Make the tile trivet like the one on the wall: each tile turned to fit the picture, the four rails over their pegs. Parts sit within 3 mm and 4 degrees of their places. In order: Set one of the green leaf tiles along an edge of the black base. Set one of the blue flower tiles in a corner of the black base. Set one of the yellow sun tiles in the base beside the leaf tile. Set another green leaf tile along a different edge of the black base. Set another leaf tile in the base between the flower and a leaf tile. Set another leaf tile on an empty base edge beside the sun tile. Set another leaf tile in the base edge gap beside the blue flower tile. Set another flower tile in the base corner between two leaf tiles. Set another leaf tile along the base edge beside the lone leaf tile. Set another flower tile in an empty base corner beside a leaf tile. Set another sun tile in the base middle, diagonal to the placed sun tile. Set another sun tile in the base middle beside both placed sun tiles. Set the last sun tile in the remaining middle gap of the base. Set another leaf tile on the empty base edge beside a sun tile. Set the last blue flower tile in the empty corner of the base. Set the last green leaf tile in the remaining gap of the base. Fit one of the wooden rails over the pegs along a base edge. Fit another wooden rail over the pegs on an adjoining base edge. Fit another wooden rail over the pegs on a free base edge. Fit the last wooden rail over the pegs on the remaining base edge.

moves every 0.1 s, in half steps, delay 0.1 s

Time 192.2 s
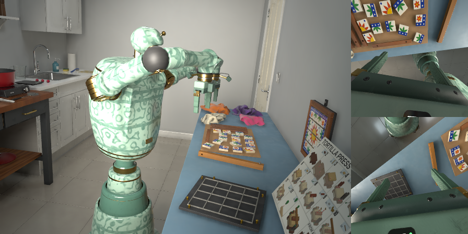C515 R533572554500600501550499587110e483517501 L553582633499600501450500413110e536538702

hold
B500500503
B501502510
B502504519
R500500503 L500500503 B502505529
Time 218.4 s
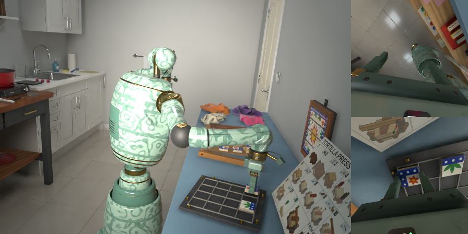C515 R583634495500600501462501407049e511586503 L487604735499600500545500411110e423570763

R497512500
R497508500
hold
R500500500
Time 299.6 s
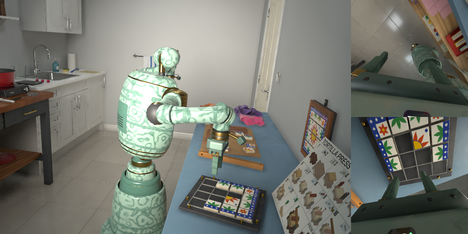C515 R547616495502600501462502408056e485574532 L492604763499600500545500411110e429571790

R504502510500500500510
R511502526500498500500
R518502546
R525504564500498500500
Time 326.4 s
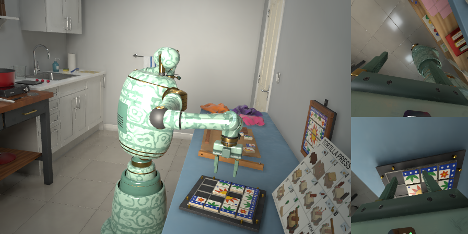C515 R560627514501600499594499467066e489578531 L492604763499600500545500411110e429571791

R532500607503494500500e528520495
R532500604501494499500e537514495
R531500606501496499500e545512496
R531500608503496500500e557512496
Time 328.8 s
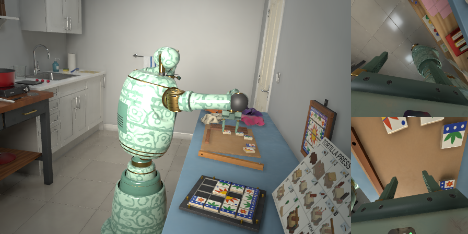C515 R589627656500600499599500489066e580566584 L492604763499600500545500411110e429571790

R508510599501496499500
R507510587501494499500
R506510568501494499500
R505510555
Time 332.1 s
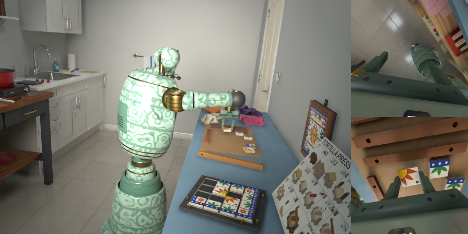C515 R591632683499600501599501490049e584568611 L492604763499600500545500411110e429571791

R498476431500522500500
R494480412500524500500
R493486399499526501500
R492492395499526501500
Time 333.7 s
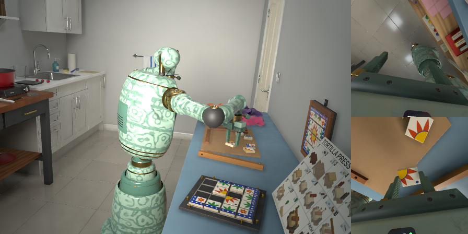C515 R582627599500600501567501426049e544576539 L492604763499600500545500411110e429571790

R479500396497526500500e409526465
R478500395497526500500e409526473
R478500395499526501500e411520482
R475500395499524501500e417510488
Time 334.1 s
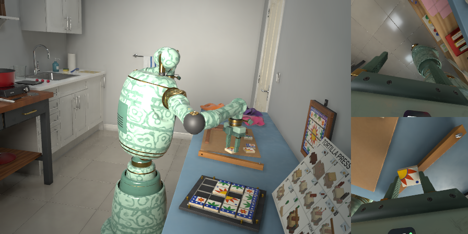C515 R577627574500600501549501413049e519583531 L492604763499600500545500411110e429571791

R475500395497524500500e421506492
R475498395497526500500e428502496
R473500396499526501500
R471500396500526500500
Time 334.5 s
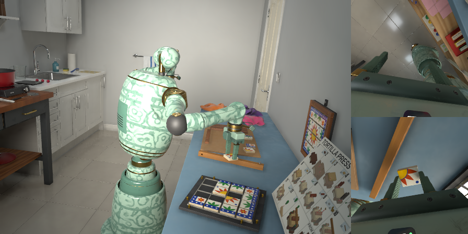C515 R572627554500600501534501406049e506584529 L492604763499600500545500411110e429570790

R471498396497524500500
R469498397497524500500e457496504
R469498397499526501500e466500505
R468500396500526500500
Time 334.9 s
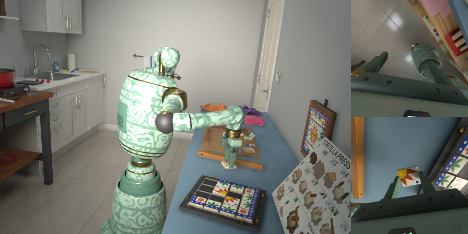C515 R565627529500600501513501401049e493582530 L492604763499600500545500411110e429570790

R466500397499524501500
R465500399497524500500
R463500400497526500500e493496501
R463504400499526501500
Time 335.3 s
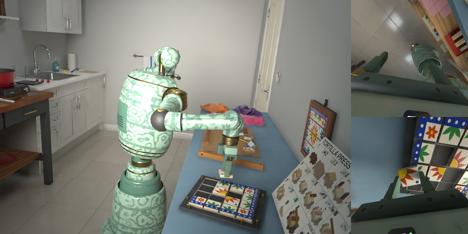C515 R559627510501600501496501400049e489581531 L492604763499600500545500411110e429570790

R465508401499524501500
R466510411497524500500
R470512424497526500500
R475512438497524500500e519512496
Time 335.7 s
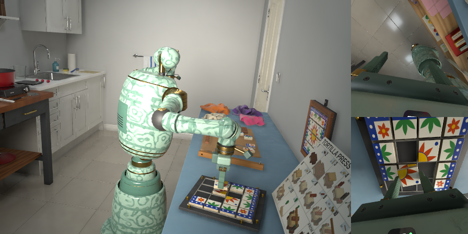C515 R551629490500600501477501403049e491580531 L492604763499600500545500411110e429571790

R482512451499522499500e519514496
R488508467500516500500
R492504480499510501500
hold
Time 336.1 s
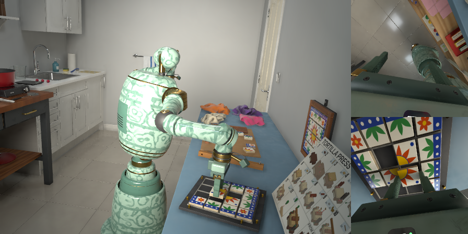C515 R547632481501600501463501407049e494581530 L492604763499600500545500411110e429571790

R499500499
hold
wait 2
R501510499500500497500
R501518499
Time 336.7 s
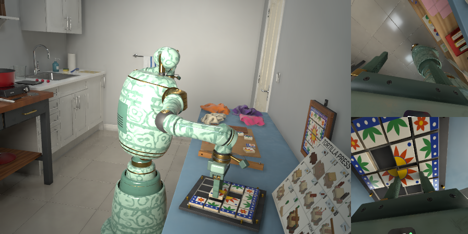C515 R547632480501600500462500407049e494582530 L492604763499600500545500411110e429571790

R500516500500500497500
R500510500
hold
hold
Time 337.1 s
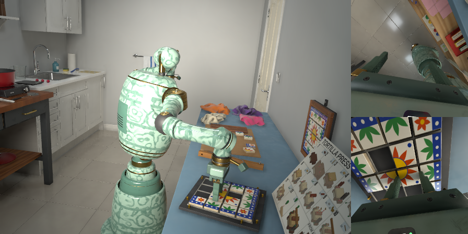C515 R547635480502600500462501407049e494584530 L492604763499600500545500411110e429571790

hold
R500500500500500500510
R499500501500500500507
hold
R499500499
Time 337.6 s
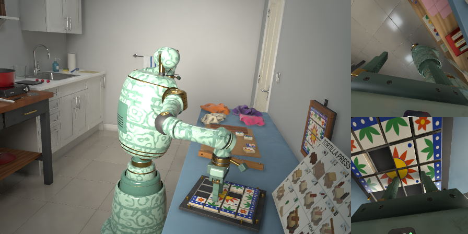C515 R547635480502600500462501407056e494584530 L492604763499600500545500411110e429571790

hold
hold
hold
hold
R500486500
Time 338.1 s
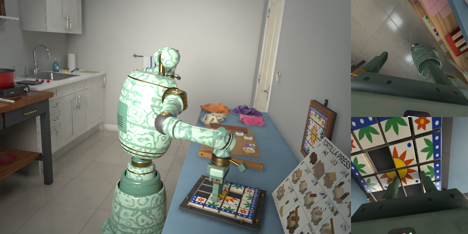C515 R547635480502600500462501407056e494584530 L492604763499600500545500411110e429571790

R500474503500502500510
R505472511500504500500
R511476523500508500500
R520482544500514500500
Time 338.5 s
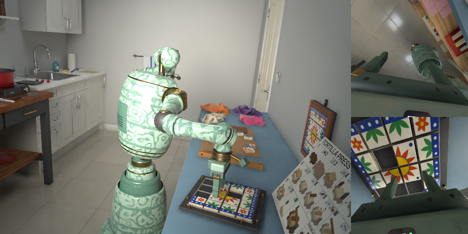C515 R548630482502600500459501409066e493581530 L492604763499600500545500411110e429571790

R531484565500518500500e489512502
R539488582501520499500
R544492590503520500500
R547496596501520501500
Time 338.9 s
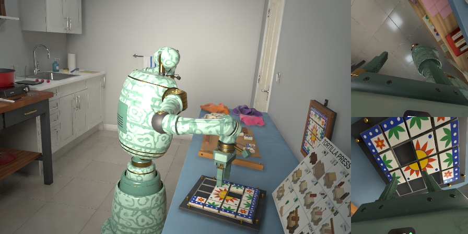C515 R555627496502600500448501414066e491583531 L492604763499600500545500411110e429571791

R547498599501520501500
R547500599501520499500
R547500599501522499500
R548500598503522500500e534502495
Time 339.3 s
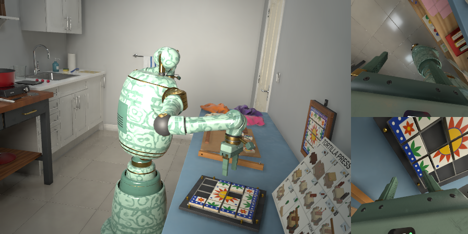C515 R566627520502600499434501425066e495586531 L492604763499600500545500411110e429571790

R547500596503520500500e541492494
R545500598503520500500e548500496
R545500598503520500500e559510499
R547500596501518501500e569510501
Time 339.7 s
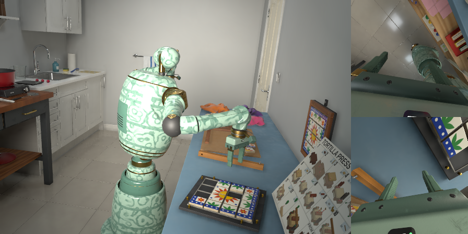C515 R575627539501600500424501435066e502586530 L492604763499600500545500411110e429570790

R547500596500518500500e572506506
R547498596501520499500e575504509
R545498598503520500500e582500514
R545500595503520500500e582488517
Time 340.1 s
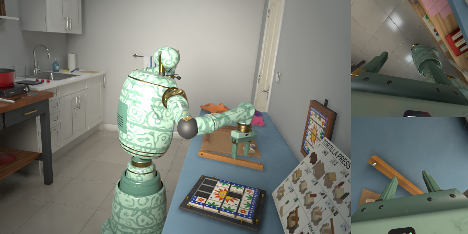C515 R585627560501600500415500447066e517587531 L492604763499600500545500411110e429571790

R547500596501520499500e583474521
R547500599500520500500e586464527
R545500595501520501500
R547502596503520500500
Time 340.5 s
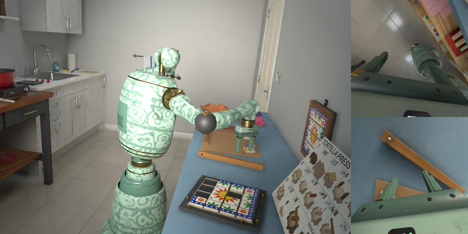C515 R595627582500600499408499460066e536582536 L492604763499600500545500411110e429571791

R545506595503520500500
R541510588501520499500
R537510575501520499500
R529510557501520499500
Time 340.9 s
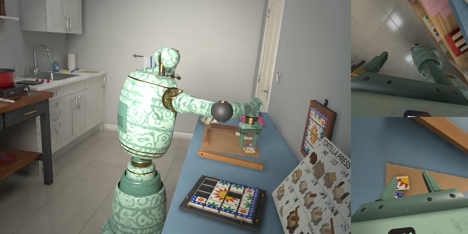C515 R604629601499600500403499475066e554571546 L492604763499600500545500411110e429571791

R524510546501518499500
R515508530501512499500
R509504519503508500500
Re505492506
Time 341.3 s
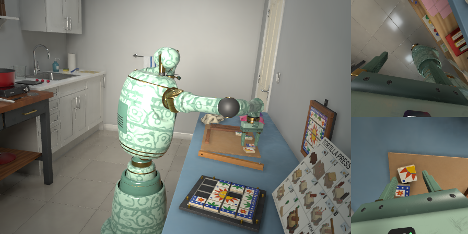C515 R608631610499600500401499486066e562568554 L492604763499600500545500410110e429571791

R501500501
hold
hold
hold
R501510501499500499500
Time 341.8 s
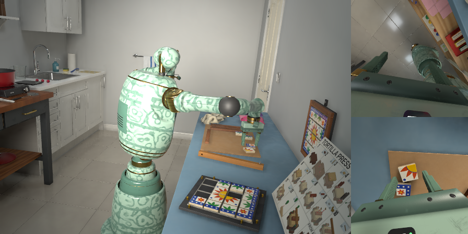C515 R609631611499600501401499487066e563567555 L492604763499600500545500411110e429571790

R503522503
R504524502
R501522501
R500516500
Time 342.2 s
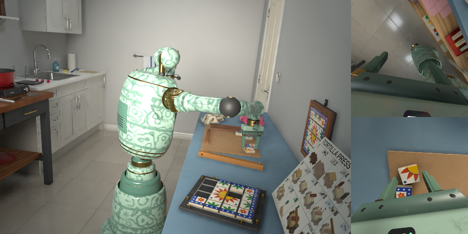C515 R610636611500600500401500487066e564568556 L492604763499600500545500411110e429571790

R499508499
R499502499
hold
R500500500500500500477
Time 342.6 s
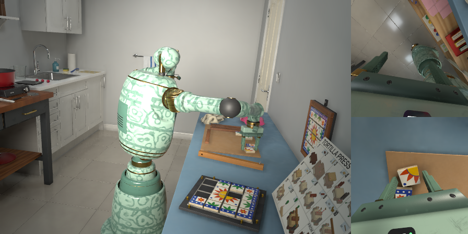C515 R609637611500600500401500487066e564568556 L492604763499600500545500411110e429571790

hold
hold
hold
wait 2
R499486499500500500490
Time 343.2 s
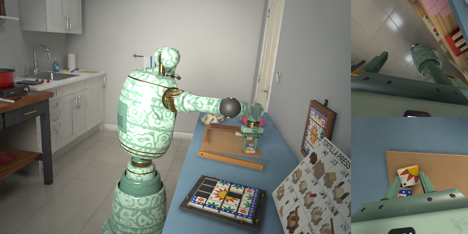C515 R610638611500600500401500487049e564568556 L492604763499600500545500411110e429571790

R499474499
R495468489500502500500
R489468474500506500500
R482470454500508500500
